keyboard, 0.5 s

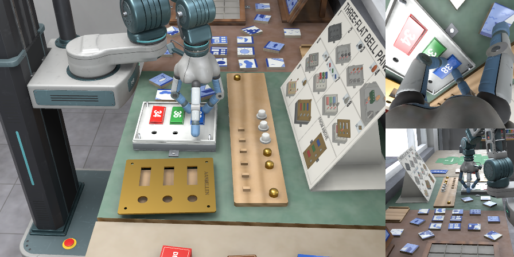R -6 680 1013, 0 100 0, 100 0 -6, 21, tips 0 -21 157, 113 0 147, 0 20 156, -113 0 147. Base. Camera 725, -2 59 80, 100 3 0

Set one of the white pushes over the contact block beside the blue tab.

> a1 r2 z10 index 4 0 -3 ring -3 0 -1
